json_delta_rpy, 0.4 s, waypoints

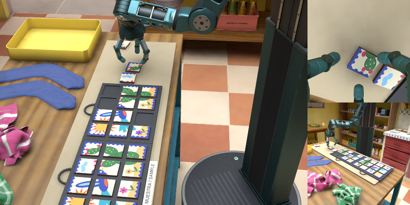R 372 -283 57, 0 1 -100, 50 86 1, 71, tips 0 -44 153, 38 22 152, -38 22 153. Base. Camera 680 946 879, -23 -74 -64, -95 32 -3

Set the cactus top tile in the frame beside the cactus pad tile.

{"arm": {"position": {"x": -3.6, "y": -10.5, "z": -5.9}, "rotation": {"roll": -0.5, "pitch": 0.0, "yaw": -0.2}, "thumb": {"thumb_x": 0.0, "thumb_y": -0.6, "thumb_z": 0.1}, "index": {"index_x": 0.2, "index_y": 0.4, "index_z": 0.0}, "middle": {"middle_x": -0.2, "middle_y": 0.4, "middle_z": 0.0}}, "base": {"forward": -0.1, "left": 0.0, "turn_left": 0.0}}
